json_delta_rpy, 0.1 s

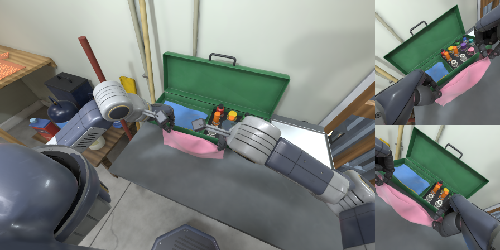R 400 35 157, -2 14 -99, 99 11 0, 0, tips 14 37 124, 17 52 125, 7 44 67, -10 42 59, -22 41 53. L 389 219 158, -2 -15 -99, -99 12 0, 0, tips 16 -50 123, 15 -64 125, 6 -45 63, -10 -43 56, -22 -42 51. Base. Head 22 50. Camera 104 30 588, 59 24 -77, 38 -93 0

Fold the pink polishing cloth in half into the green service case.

{"right": {"position": {"x": 1.8, "y": 14.1, "z": -0.4}, "rotation": {"roll": -0.3, "pitch": 0.2, "yaw": 0.5}}, "left": {"position": {"x": 2.2, "y": 13.9, "z": -1.3}, "rotation": {"roll": 0.3, "pitch": 0.3, "yaw": -0.4}}}
